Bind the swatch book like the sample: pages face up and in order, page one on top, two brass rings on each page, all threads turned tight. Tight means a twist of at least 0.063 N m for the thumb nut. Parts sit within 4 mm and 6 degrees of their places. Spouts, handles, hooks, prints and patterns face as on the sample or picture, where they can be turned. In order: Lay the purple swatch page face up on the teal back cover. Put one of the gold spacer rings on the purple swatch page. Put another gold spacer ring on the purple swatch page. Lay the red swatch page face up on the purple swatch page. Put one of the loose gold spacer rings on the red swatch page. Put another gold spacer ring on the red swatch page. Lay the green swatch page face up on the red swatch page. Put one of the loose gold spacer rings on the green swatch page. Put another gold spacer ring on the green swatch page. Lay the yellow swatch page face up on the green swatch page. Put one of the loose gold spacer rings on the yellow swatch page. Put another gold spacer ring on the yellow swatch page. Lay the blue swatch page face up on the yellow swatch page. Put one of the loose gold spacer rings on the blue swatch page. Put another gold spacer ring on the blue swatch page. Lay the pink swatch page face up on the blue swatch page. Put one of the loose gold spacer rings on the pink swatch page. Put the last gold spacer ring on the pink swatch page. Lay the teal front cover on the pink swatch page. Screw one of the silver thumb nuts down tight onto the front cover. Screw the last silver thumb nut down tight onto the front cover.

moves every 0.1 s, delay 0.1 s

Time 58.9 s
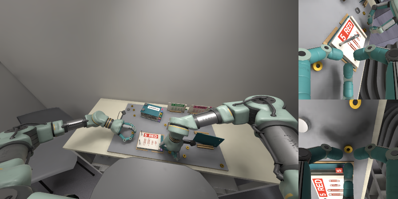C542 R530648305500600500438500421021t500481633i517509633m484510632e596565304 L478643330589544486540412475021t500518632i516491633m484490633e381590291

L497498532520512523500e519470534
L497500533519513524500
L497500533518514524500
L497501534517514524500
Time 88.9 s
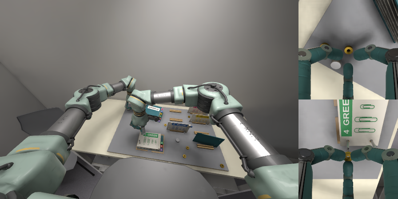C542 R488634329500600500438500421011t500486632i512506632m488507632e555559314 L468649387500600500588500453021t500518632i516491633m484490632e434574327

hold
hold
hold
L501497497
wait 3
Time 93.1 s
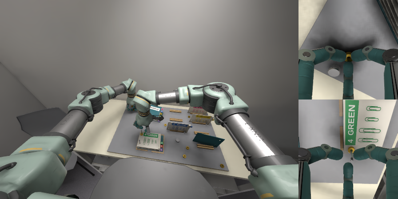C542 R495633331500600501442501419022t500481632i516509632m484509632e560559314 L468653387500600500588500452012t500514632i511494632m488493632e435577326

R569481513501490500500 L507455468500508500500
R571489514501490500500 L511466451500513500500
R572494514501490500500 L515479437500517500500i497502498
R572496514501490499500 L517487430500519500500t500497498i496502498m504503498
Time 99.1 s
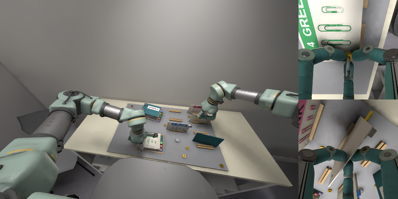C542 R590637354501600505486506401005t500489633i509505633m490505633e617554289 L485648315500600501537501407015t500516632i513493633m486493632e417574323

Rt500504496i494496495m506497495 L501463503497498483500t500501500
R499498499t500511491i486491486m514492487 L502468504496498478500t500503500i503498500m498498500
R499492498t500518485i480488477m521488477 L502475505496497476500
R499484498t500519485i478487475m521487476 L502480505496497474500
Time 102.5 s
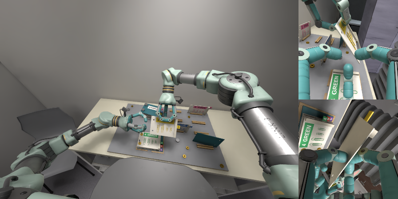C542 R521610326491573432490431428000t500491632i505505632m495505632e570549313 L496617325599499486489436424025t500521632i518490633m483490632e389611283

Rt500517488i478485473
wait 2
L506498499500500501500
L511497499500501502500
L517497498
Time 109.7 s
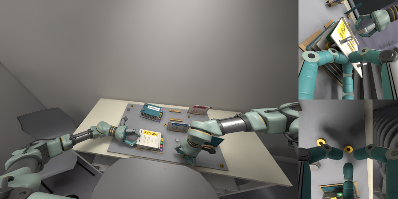C542 R549648300500600500426500433021t500482632i516509632m484509632e614563292 L486644323598514487514401498000t500509632i505495632m495495632e386608282

hold
hold
hold
R500506499e497502502 L500500499t500485489i480512480m519512480
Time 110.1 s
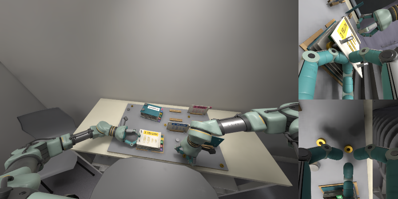C542 R549648300500600500426500433021t500482632i516509632m484509632e614563293 L486645323598516487515401497000t500509632i505495632m495496632e385608282

R500513499 L500499499t500493496i491506493m509506493
R500519499 Lt500501500i500500501m499500500
R500518499t500503500i497498500m503498500 L500499499t500502500i501499500m498499500
R500513499t500504500i496498500 L497498499t500503500i503498500m497498500
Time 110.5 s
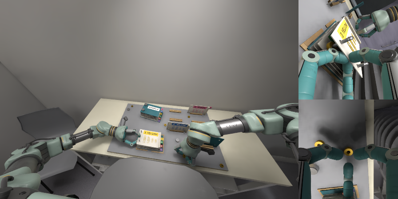C542 R549652300500600500425500433021t500482632i516509632m484509632e613564293 L486645323598516487516401497000t500510633i506496632m494496633e385608282

R501507499t500504500i496498500m504498500 L494497499t500504499i504497499m497497499
R500503499t500504500i496498500m504498500 L489497500t500505500i506497500m495496500
Rt500504500i498499500 L486496502501500501500t500503500m495498500
Rt500504500i501500500m499500500 L481496509504500504500t500500501
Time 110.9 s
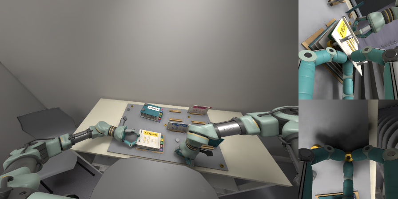C542 R549655300500600500425500433012t500486632i512507632m488507632e613567293 L485645323598516487516401497009t500514632i509493632m491493632e385607282

Rt500501499i497499499m502499499 L479495518508501508500t500501500i503499500m496499500
Rt500502498i495497497m504497497 L480496530514502513500i502499500
R500499498t500501498m505497497 L485498538519503518500
R499493499 L489499543522505522500
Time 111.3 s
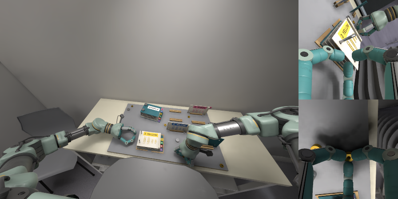C542 R549655300500600500425500433012t500487632i513507632m487507632e613567293 L479644328596523488522403490016t500516633i513492632m486492632e382603283

R496485501500499500500i495498497 L491500546523506524500
R483474508500498500500t500503498i495498497 L491499547523507524500
R469467515500497500500m505498497 L491499547523508524500
R454466522500496500500e458479531 L491499547522509525500
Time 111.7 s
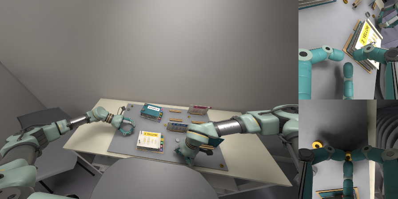C542 R548652301500600500426500433011t500486632i512506632m488507632e612565294 L475645342587548490542416467018t500517633i514491632m485491632e384595292

R444471526500496500500 L492500547521510525500
R438477529500495500500 L492500548520511525500
R436482530500495500500 L492500548519512526500
R436484530500495500500 L493500547518514526500
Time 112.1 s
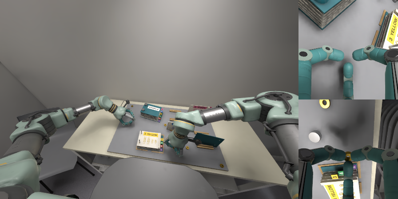C542 R535644307500600500429500430011t500486632i511507632m488507632e598559304 L472646355573568495556436447018t500517633i514491632m485491632e390587303

R436486529501495500500 L493500547518514526500
R436486530501495501500 L493500546516515527500
R436487530501495501500 L493500547515516527500
R436487530500495501500 L493500547514516527500
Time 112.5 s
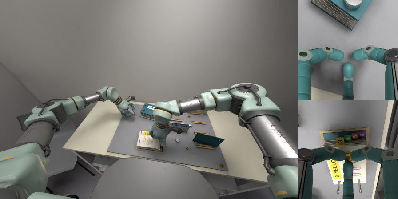C542 R512639318501600500433500426011t500486632i511507632m488507632e578558311 L468648372549587502560468427018t500517633i514491632m485491632e401580313

R440487528500495500500 L493500546513517527500
R451489522500496500500 L493500545512517527500
R464491516501497500500 L494500543510516527500
R479494509501498501500 L495499536508513523500
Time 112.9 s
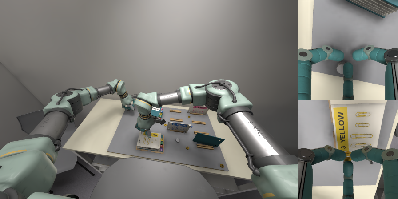C542 R493635327501600499437500422011t500486632i511507632m488507632e559556314 L465649387523597508550495414018t500517633i514491632m485491632e417573322

R490496504 L497498526505510517500
L499498514503506510500
hold
L500498501
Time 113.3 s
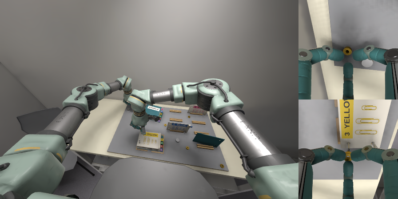C542 R488634330500600500438500421011t500486632i511507632m488507632e554556314 L463649397504599513538510408018t500517633i514491632m485491632e433571327

hold
hold
hold
hold
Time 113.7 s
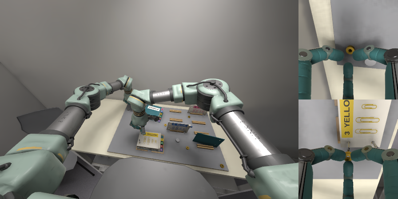C542 R488634330500600500438500421011t500486632i511507632m488507632e554556314 L463649398502599513537511408018t500517633i514491632m485491632e434571327

hold
L500498496
hold
R502499498 L500497496
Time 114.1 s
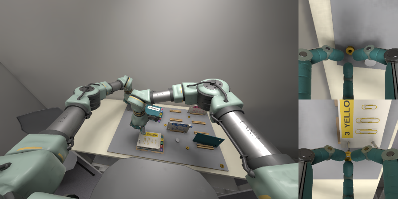C542 R488634330500600500438500421011t500486632i511507632m488507632e554556314 L463649398502599513538511408018t500517633i514491632m485491632e434571327

hold
hold
R501498499 L501498497
hold
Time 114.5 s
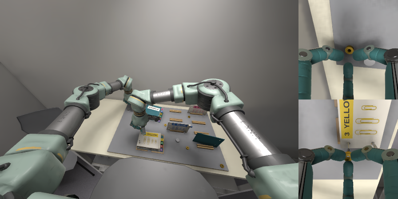C542 R488634329500600500438500421011t500486632i511507632m488507632e554556314 L463649398502599513538511408018t500517633i514491632m485491632e433571327

hold
R500500498
R501502498
R501505498
R501506498
R500507498
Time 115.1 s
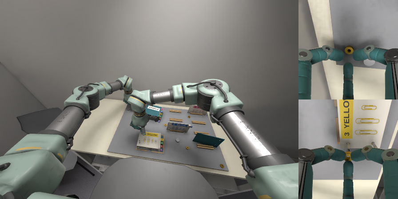C542 R488635329500600500438500421011t500486632i511507632m488507632e554557314 L463649397502599513538511408018t500517633i514491632m485491632e433571327

R500507498
R501507498
R501507499
R501506499
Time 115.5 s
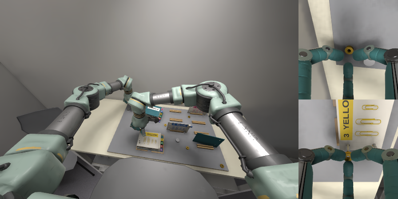C542 R488637329500600500438500421011t500486632i511507632m488507632e554558314 L463649397502599513538511408018t500517633i514491632m485491632e433571327

R501506499
R501506499
R501506499
Rt500504497m505496497
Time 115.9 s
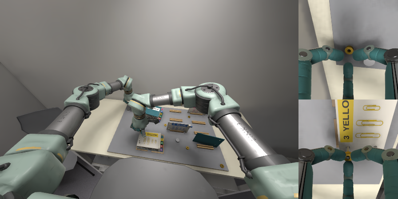C542 R488639329500600500438500421011t500486632i511507632m488507632e553560314 L463649397502599513538511408018t500517633i514491632m485491632e433571327

hold
hold
Rt500503498i498498498m503497497
R501499498i498498499
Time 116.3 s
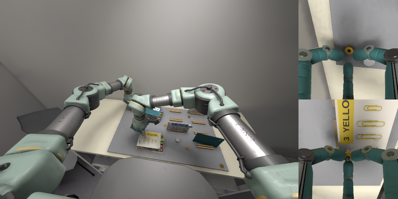C542 R488641329500600500438500421011t500486632i511507632m488507632e553561314 L463649397502599513538511408018t500517633i514491632m485491632e433571327

Rt500502498
R501500498m503497498
R501502499m503498498
R501505499
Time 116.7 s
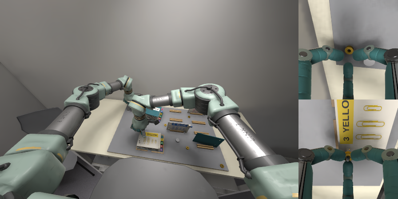C542 R488641329500600500438500421011t500486632i512507633m488506632e553561314 L463649397502599513538511408018t500517633i514491632m485491632e433571327

R501511499
R501514499
R501514499
R501510499t500502499i498499499m502499499
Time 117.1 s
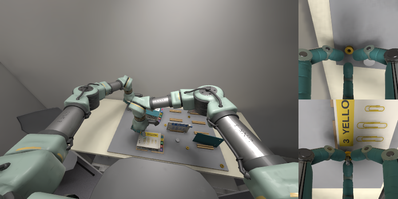C542 R488643329500600500438500421011t500486632i512507633m488506632e553563314 L463649397502599513538511408018t500517633i514491632m485491632e433571327

Rt500501500i499500500m501500500
R500499498t500499500i501501500m499501500
R501494498t500497500i502501500m498501500
R502486499t500496500i504502500m496502500
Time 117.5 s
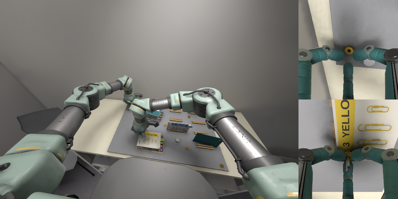C542 R488647329500600500438500421011t500486632i512507633m488507632e553565314 L463649397502599513538511408018t500517633i514491632m485491632e433571327

R507472500500498500500i504502500m497502500
R516463501501496500500t500498500
R534462503501492500500
R551468504501488500500t500497500i502502500m498502500
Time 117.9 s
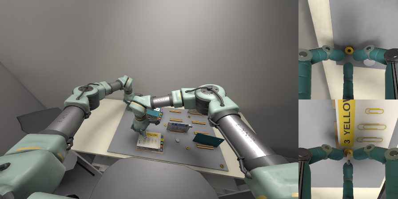C542 R489641330500600500440500420019t500482632i516509633m484509632e555560314 L463649397502599513538511408018t500517633i514491632m485491632e433571327

R564476506501485499500m498501501
R569481507501483499500
R571483507501483499500i501500500
R571484507502483499500
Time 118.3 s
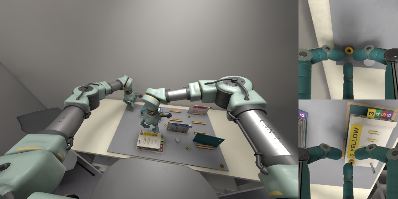C542 R506632332500600502451502413024t500480632i517510633m483510633e571552313 L463649397502599513538511408018t500517633i514491632m485491632e433571327

R571484507502483499500
R571485507502483499500e555480476
R569485507501483499500
R564488506501484499500
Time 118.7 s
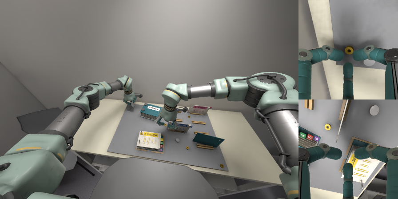C542 R528627335501600504468504405025t500479632i518510633m482510633e590546306 L463649397502599513538511408018t500517633i514491632m485491632e433571327

R550494505501487499500
R534500503501490499500
R518502501
R508502500
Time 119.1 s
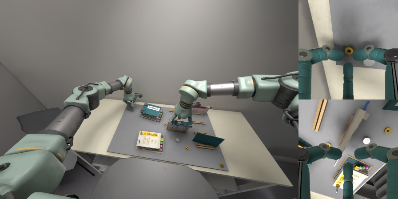C542 R544625337501600505482505402025t500479632i518510633m482510633e602542300 L463649397502599513538511408018t500517633i514491632m485491632e433571327

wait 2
R500499499
hold
L500499498
L500501498500500501500
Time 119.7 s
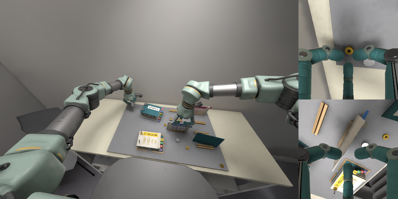C542 R547626337501600506486506401025t500479632i518510633m482510633e603542299 L463649397502599513538511408018t500517633i514491632m485491632e433571327

L500504498
L500505498
L500506498
L500506498
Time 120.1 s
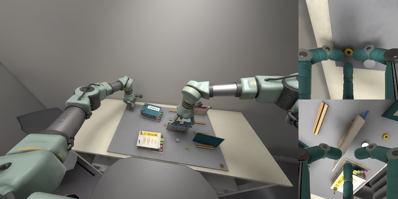C542 R547626337501600505486506401025t500479632i518510633m482510633e603542299 L463651398502599513537511408018t500517633i514491632m485491632e434572327

L499506498
L499506498
L500506497
L500506497
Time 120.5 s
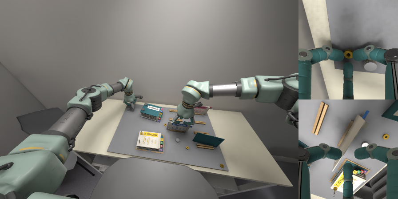C542 R547626337501600505486506401025t500479632i518510633m482510633e603542299 L463653398501599513538512408018t500517633i514491632m485491632e435573327

L500506497
L500506498
L500505498
hold
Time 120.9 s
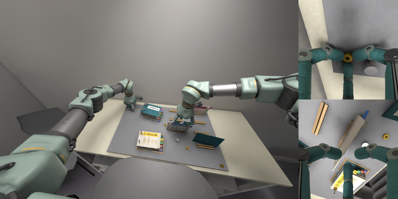C542 R547626337501600505486506401025t500479632i518510633m482510633e603542299 L463655398502599513537511408018t500517632i514491632m485491632e436575327

L500498497
Lt500501501
hold
L499498498
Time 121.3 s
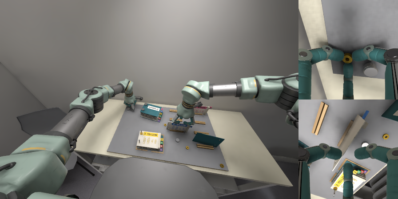C542 R547626337501600505486506401025t500479632i518510633m482510633e603542299 L463656398502599513537511408017t500516632i514491632m485491632e436576327

Lt500501501
hold
Lt500499501i499501500m502501500
L500498498t500496500i496503500m504502500
Lt500495500
Lt500495500i499501500m504503500
